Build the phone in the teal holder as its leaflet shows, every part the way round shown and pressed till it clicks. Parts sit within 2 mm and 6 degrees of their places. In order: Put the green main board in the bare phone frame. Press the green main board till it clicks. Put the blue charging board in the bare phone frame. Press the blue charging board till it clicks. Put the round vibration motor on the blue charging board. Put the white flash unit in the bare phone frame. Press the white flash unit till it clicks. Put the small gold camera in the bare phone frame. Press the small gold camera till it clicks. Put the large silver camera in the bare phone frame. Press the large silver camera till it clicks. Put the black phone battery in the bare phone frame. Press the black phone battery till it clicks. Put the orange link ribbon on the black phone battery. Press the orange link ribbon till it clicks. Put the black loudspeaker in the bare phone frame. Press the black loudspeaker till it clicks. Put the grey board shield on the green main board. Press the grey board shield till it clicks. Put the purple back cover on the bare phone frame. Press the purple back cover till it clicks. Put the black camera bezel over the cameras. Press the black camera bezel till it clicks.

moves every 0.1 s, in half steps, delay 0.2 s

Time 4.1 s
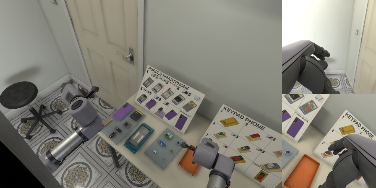C550 R571701328501600500565500576096t515488623i526605624m505606625r484606622l460602603e529632234 L432645378505572569587530462096t515512623i526395624m505394625r484394622l460398603e402642274

hold
B500503500
B502511500
B503522500
B505534500
B506544501
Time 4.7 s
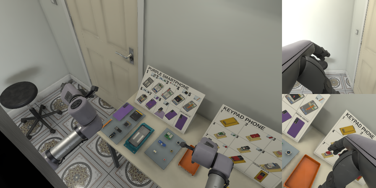C550 R568701332501600500565500576096t515488623i526605624m505606625r484606622l460602603e527632237 L428645382505572569587530462096t515512623i526395624m505394625r484394622l460398603e400643277

B508553501
B509559501
B510564500
B510569500
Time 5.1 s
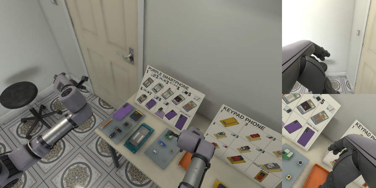C550 R555701346501600500565500576096t515488623i526605624m505606625r484606622l460602603e513632252 L415645396505572569588530462096t515512623i526395624m505394625r484394622l460398603e386643293

B510571501
B510569501
B510568501
B510564501
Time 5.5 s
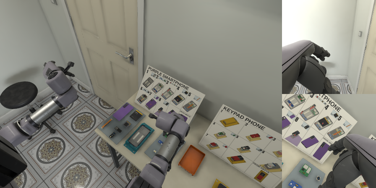C550 R535701368501600500565500576096t515488623i526605624m505606625r484606622l460602603e494632274 L396645417505572569588530462096t515512623i526395624m505394625r484394622l460398603e367642314

B509557501
B508550500
B506541500
B504531500
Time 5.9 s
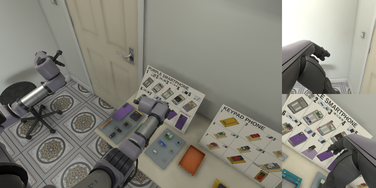C550 R519701387501600500564500576096t515488623i526605624m505606625r484606622l460602603e478632292 L379645436505572569588530462096t515512623i526395624m505394625r484394622l460398603e350642332

B503519500
hold
hold
hold
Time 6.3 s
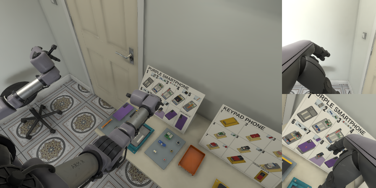C550 R513701394501600500565500576096t515488623i526605624m505606625r484606622l460602603e472632299 L373645443505572569588530462096t515512623i526395624m505394625r484394622l460398603e344642339

hold
hold
hold
hold
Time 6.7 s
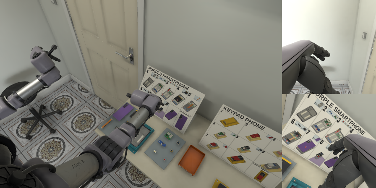C550 R513701393501600500564500576096t515488623i526605624m505606625r484606622l460602603e472632299 L374645443505572569588530462096t515512623i526395624m505394625r484394622l460398603e345642339

hold
L504494504502502500500
L511484509508506501500
L521470516514512503500
L530458521518518504500
L540446526522522506500
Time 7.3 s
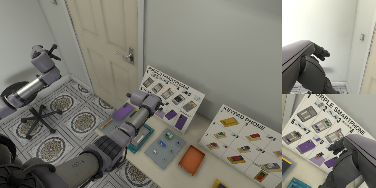C550 R513701393501600500564500576096t515488623i526605624m505606625r484606622l460602603e472632299 L376642445507569572586533460096t515512623i526395624m505394625r484394622l460398603e345643340

L550434527528528507500
L562422524533534509500
L569412518537538513500
L579404511541540516500
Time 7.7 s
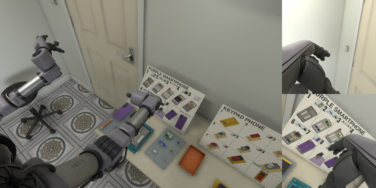C550 R513701393501600500564500576096t515488623i526605624m505606625r484606622l460602603e472632299 L386628450519555581575545452096t515512623i526395624m505394625r484394622l460398603e346642342

L592396503542544520500
L602396487546548524500
L607400472546550528500
L614406458547554532500
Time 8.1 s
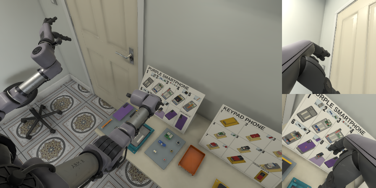C550 R513701393501600500565500576096t515488623i526605624m505606625r484606622l460602603e472632299 L405607451537535586552569450096t515512623i526395624m505394625r484394622l460398603e347642345

L615418446547556536500
L617432432548556541500
L614450420546556544500
L606470413542556548500
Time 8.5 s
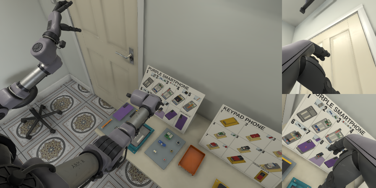C550 R513701393501600500564500576096t515488623i526605624m505606625r484606622l460602603e472632299 L429590440560520577514592465096t515512623i526395624m505394625r484394622l460398603e349641350

L597488411541556552500
L580508413537552554500
L568524416535548557500
L553544423533544559500
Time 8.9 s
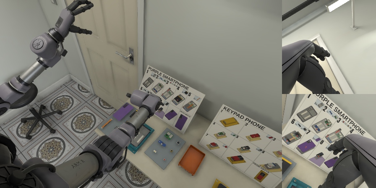C550 R513701393501600499565500576096t515488623i526605624m505606625r484606622l460602603e472632299 L451588420578528556467594499096t515512623i526395624m505394625r484394622l460398603e349639356

L536556433531542559500
L519566442527538559500
L504570452525532561500
L493570463521528558500
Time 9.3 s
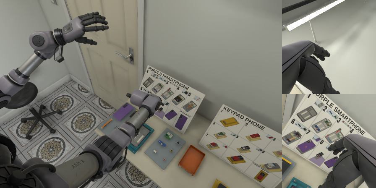C550 R513701393501600499565500576096t515488623i526605624m505606625r484606622l460602603e472632299 L458599408576547545439574527096t515512623i526395624m505394625r484394622l460398603e348636362

L482566474517524554500
L473562483515520552500
L469556491514516547500
L466550495510512543500
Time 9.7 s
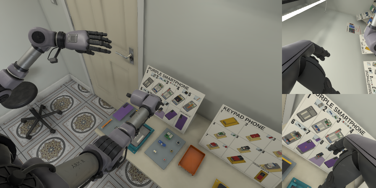C550 R513701393501600500564500576096t515488623i526605624m505606625r484606622l460602603e472632299 L454613402561567541422542547096t515512623i526395624m505394625r484394622l460398603e347633367

L468540497507508537500
L470532499505508531500
L476522502506506525500
L482516502504504518500
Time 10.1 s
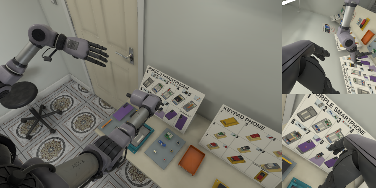C550 R513701393501600500564500576096t515488623i526605624m505606625r484606622l460602603e472632299 L447623401545579542418517555096t515512623i526395624m505394625r484394622l460398603e347631371

L488510501501502510500
L494504501499500506500
hold
hold
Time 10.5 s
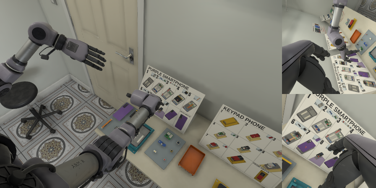C550 R513701393501600500564500576096t515488623i526605624m505606625r484606622l460602603e472632299 L444625402538582543418508556096t515512623i526395624m505394625r484394622l460398603e347630372

hold
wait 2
R502502498500502500500
R505504494498504500500
R509504491498506498500
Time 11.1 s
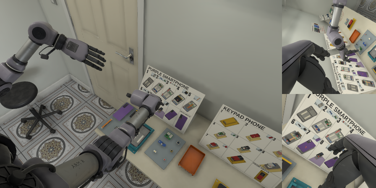C550 R513701393501600500565500576096t515488623i526605624m505606625r484606622l460602603e472632299 L444625402538582543418508556096t515512623i526395624m505394625r484394622l460398603e348630372

R513506489498510498500
R515510485496514498500
R520512482496516498500
R524510478496518496500
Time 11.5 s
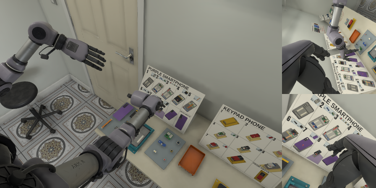C550 R516703391502600498570500572096t515488623i526605624m505606625r484606622l460602603e472632299 L444625402538582543418508556096t515512623i526395624m505394625r484394622l460398603e348630372

R529512473497522494500
R533510471495526491500
R537510467497528490500
R544508464497530488500
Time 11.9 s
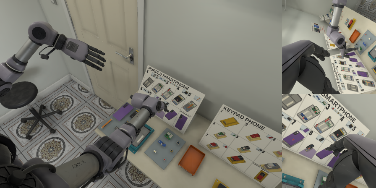C550 R521705386505600495580499560096t515488623i526605624m505606625r484606622l460602603e472632299 L444625402538582543418508556096t515512623i526395624m505394625r484394622l460398603e348630372

R548506460499532484500
R554502459500536480500
R558496455502538478500
R565490452506538474500
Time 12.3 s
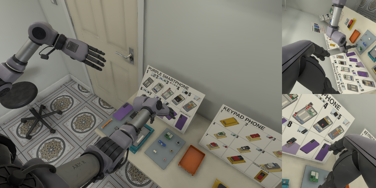C550 R531706378514599492591491541096t515488623i526605624m505606625r484606622l460602603e473632298 L444625402538582543418508556096t515512623i526395624m505394625r484394622l460398603e348630372

R569482450509538471500
R569474448511540465500
R573462449516540461500
R575452449520538456500
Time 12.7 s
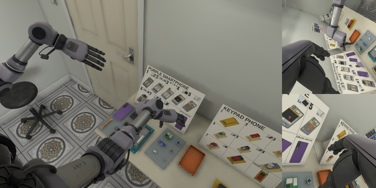C550 R546703368531595492595471514096t515488623i526605624m505606625r484606622l460602603e474632298 L444625402538582543418508556096t515512623i526395624m505394625r484394622l460398603e348630372

R575440449523534452500
R573428453527530446500
R571414454532526441500
R566398458534520433500
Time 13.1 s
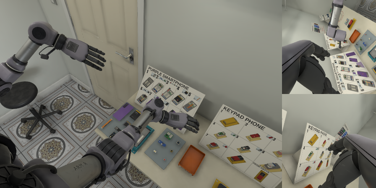C550 R562691358558581496580442484096t515488623i526605624m505606625r484606622l460602603e475633297 L444625402538582543418508556096t515512623i526395624m505394625r484394622l460398603e348630372

R560380463537512429500
R549366470537504423500
R536354479535494421500
R521348492534484419500
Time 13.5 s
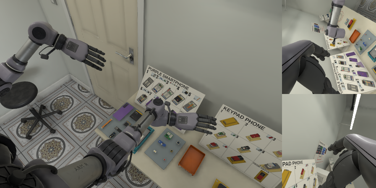C550 R576666350589545506543419460096t515488623i526606624m505606625r484606622l460602603e476633296 L444625402538582543418508556096t515512623i526395624m505394625r484394622l460398603e348630372

R504342500530474418500
R485344511525466420500
R466346521520458419500
R447356531513450421500
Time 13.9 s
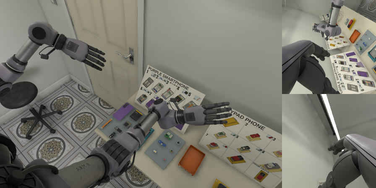C550 R576628351594481529501417444096t515488623i526606624m505606625r484606622l460602603e479632296 L444625402538582543418508556096t515512623i526395624m505394625r484394622l460398603e348630372

R432370540507444424500
R418386545499438426500
R405408549490432431500
R395430553482428436500
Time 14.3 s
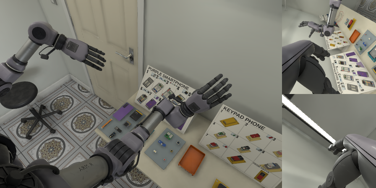C550 R563603359561444555484423438096t515488623i526606624m505606625r484606622l460602603e483630296 L444625402538582543418508556096t515512623i526395624m505394625r484394622l460398603e348630372

R391450552475428439500
R391470550467428445500 L500500500
R393490548459430448500
R400506543450436453500
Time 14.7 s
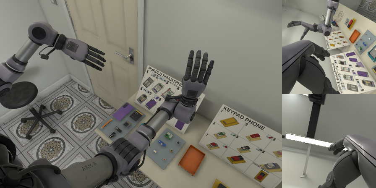C550 R539592371502442581482420443096t515488623i526606624m505606625r484606622l460602603e487628296 L444625402538582543418508556096t515512623i526395624m505394625r484394622l460398603e348630372

R412520536446444455500
R425530531442450456500
R439538527440460458500
R454544522436468458500
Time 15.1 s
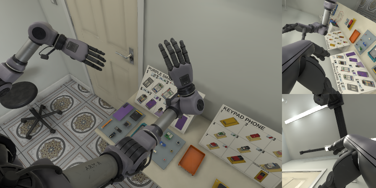C550 R519597379454481587474410466096t515488623i526606624m505606625r484606622l460602603e492626296 L444625402538582543418508556096t515512623i526395624m505394625r484394622l460398603e348630372

R468550515437476460500
R485552511439484462500
R497554506441492462500
R510552501443498465500
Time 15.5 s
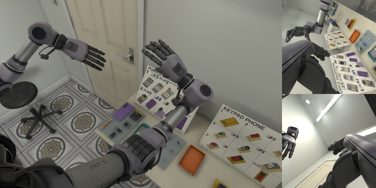C550 R511611383442537572449414504096t515488623i526606624m505606625r484606622l460602603e498622296 L444625402538582543418508556096t515512623i526395624m505394625r484394622l460398603e348630372

R520550498445502467500
R531546495449506469500
R537546489451510469500
R541542486452512471500
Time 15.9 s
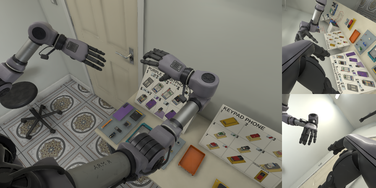C550 R515621382454570554434432531096t515488623i526606624m505606625r484606622l460602603e504618295 L444625402538582543418508556096t515512623i526395624m505394625r484394622l460398603e348630372

R544538484456514474500
R546530484462516476500
R546528482464518477500
R546522482468518479500
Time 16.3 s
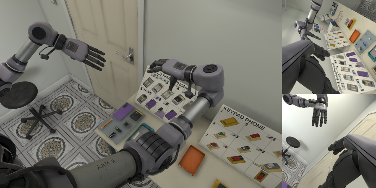C550 R524630378473591532428459555096t515488623i526606624m505606625r484606622l460602603e509614294 L444625402538582543418508556096t515512623i526395624m505394625r484394622l460398603e348630372

R544518482472516481500
R540516482475516484500
R536514481479514486500
R532508485481512488500
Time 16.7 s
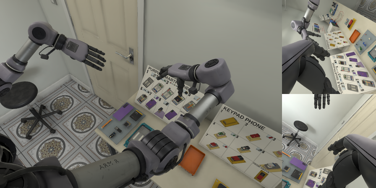C550 R534635373488598514431482570096t515488623i526606624m505606625r484606622l460602603e512612293 L444625402538582543418508556096t515512623i526395624m505394625r484394622l460398603e348630372

R527506488485510491500
R521504490489510491500
R515506491493508493500
R511502495494504495500
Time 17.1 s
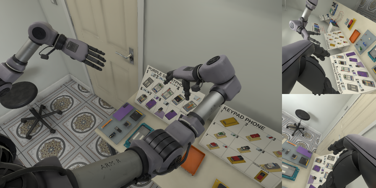C550 R540636370496600504436495577096t515488623i526606624m505606625r484606622l460602603e513610293 L444625402538582543418508556096t515512623i526395624m505394625r484394622l460398603e348630372

hold
hold
hold
R500502500
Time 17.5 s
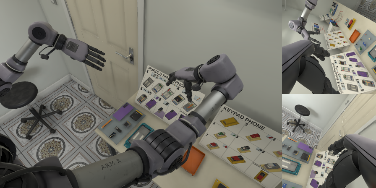C550 R541637369498600501438498578096t515488623i526606624m505606625r484606622l460602603e514610293 L444625402538582543418508556096t515512623i526395624m505394625r484394622l460398603e348630372

R500504500 L500504500
R500510498e500512498 L500512500e498510500
R500518498e500522498 L500520500e498520500
R500526500e500530500 L500526500e500528502
R500530502e500532500 L500530500e500532502
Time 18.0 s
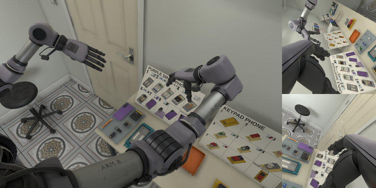C550 R541639369498600501438498578096t515488623i526606624m505606625r484606622l460602603e514612292 L444628402538582543418508556096t515512623i526395624m505394625r484394622l460398603e347632372

R500540500e500540500 L500538500e500540500
R500546500e500546498 L500546500e498544498
R500550500e498546498 L500550500e496546496
R500554500e498548498 L500554500e497548494
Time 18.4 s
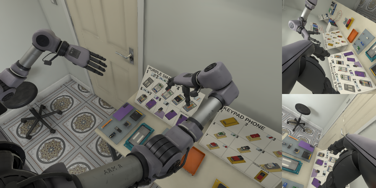C550 R541647369498600501438498578096t515488623i526606624m505606625r484606622l460602603e514620292 L444635402538582543418508556096t515512623i526395624m505394625r484394622l460398603e347640372

R500552500e498548498 L500550498e496546496
R500546500e500546500 L500546500e498544498
R500544500e500544500 L500544500e498544498
R500540500e500544500 L500542500e500542500
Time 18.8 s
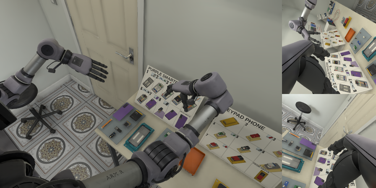C550 R541657369498600501438498578096t515488623i526606624m505606625r484606622l460602603e513629292 L444646402538582543418508556096t515512623i526395624m505394625r484394622l460398603e347649371

R500542500e500544500 L500542500e500544500
R500542500e500544500 L500544500e500544500
R500542500e500544500 L500542500e500542500
R500546500e500544500 L500544500e498544500
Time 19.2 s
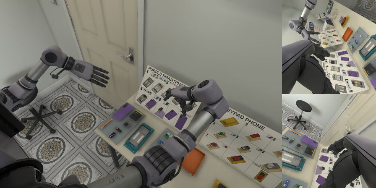C550 R541666369498600501438498578096t515488623i526606624m505606625r484606622l460602603e513638292 L444655402538582543418508556096t515512623i526395624m505394625r484394622l460398603e347658371

R500542500e500544500 L500542500e500542500
R500540500e500544500 L500542500e500542500
R500544500e500546500 L500546500e498544500
R500546500e500546500 L500544500e500544500
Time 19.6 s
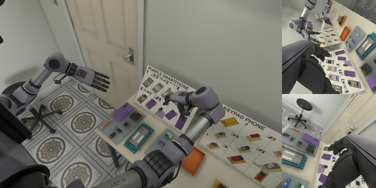C550 R541675369498600501438498578096t515488623i526606624m505606625r484606622l460602603e513647292 L444664402538582543418508556096t515512623i526395624m505394625r484394622l460398603e347667371

R500542500e500544500 L500542500e500544500
R500546500e500546500 L500544500e500544500
R500544500e500546500 L500544500e498544500
R500544500e500544500 L500544500e500544500
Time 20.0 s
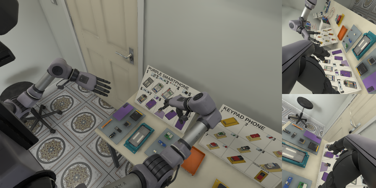C550 R541684369498600502438498578096t515488623i526606624m505606625r484606622l460602603e513656292 L444673402538582543418508556096t515512623i526395624m505394625r484394622l460398603e347676371

R500544500e500546500 L500546500e498546498
R500544500e500544500 L500544500e500544500
R500544500e500546500 L500542500e500544500
R500544500e500544500 L500544500e500544500
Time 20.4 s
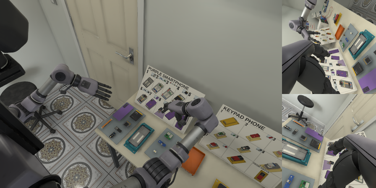C550 R541693369498600501438498578096t515488623i526606624m505606625r484606622l460602603e513665292 L444682402538582543418508556096t515512623i526395624m505394625r484394622l460398603e347685371

R500542500e500544500 L500544500e500544500
R500544500e500544500 L500544500e500544500
R500546500e500546500 L500544500e500546500
R500544500e500546500 L500544500e500544500
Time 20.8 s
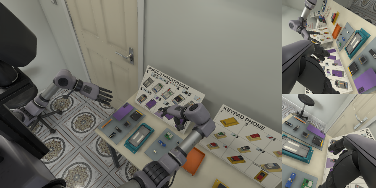C550 R541702369498600501438498578096t515488623i526606624m505606625r484606622l460602603e513674292 L444691402538582543418508556096t515512623i526395624m505394625r484394622l460398603e347694371

R500546500e500546500 L500546500e498544498
R500544500e500544500 L500544500e498544500
R500544500e500544500 L500544500e500544500
R500542500e500544500 L500542500e500544500
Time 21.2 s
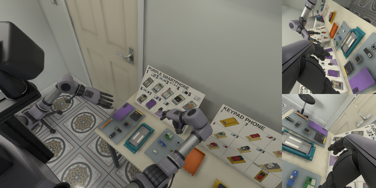C550 R541711369498600501438498578096t515488623i526606624m505606625r484606622l460602603e513683292 L444700402538582543418508556096t515512623i526395624m505394625r484394622l460398603e347704371

R500544500e500544500 L500544500e500544500
R500544500e500546500 L500544500e500544500
R500544500e500544500 L500544500e500544500
R500542500e500544500 L500542500e500542500
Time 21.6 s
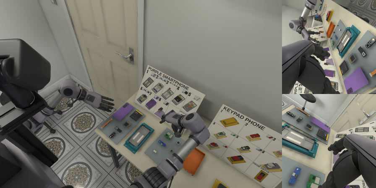C550 R541720369498600501438498578096t515488623i526606624m505606625r484606622l460602603e513693292 L444709402538582543418508556096t515512623i526395624m505394625r484394622l460398603e347713371

R500538500e500542500 L500538500e500542502
R500532500e502542500 L500532500e501540506
R500524500e502532500 L500524500e501532506
R502518500e502522500 L500518500e502522502
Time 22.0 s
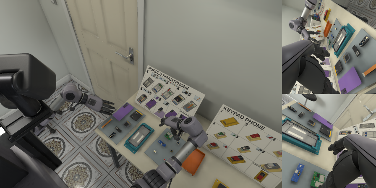C550 R541729369498600502438498578096t515488623i526606624m505606625r484606622l460602603e513701292 L444717402538582543418508556096t515512623i526395624m505394625r484394622l460398603e347721371

R502510500 L500510500
hold
hold
hold
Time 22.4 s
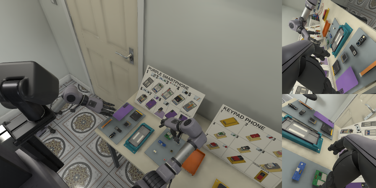C550 R541730369498600501438498578096t515488623i526606624m505606625r484606622l460602603e514704293 L444719401538582543418508556096t515512623i526395624m505394625r484394622l460398603e347724372

hold
Rm500495500r500499500
Rm500471496r502482501l501495503
Rm500446477r504452490l507468506
Ri500499500m500446460r505437461l512441488
Rm500467455r503455449l511443462
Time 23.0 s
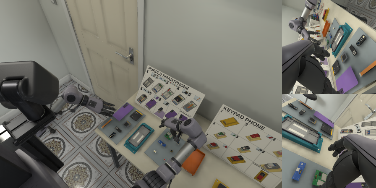C550 R541730369498600501438498578088t515488623i526606624m505577620r486586622l462593607e514704293 L444719402538582543418508556096t515512623i526395624m505394625r484394622l460398603e347724372

Rm500489470r501481460l506468451
Rr500498479l501493467
Rr500500492l500500490
Rt500501500i499495501r500500495l500500497
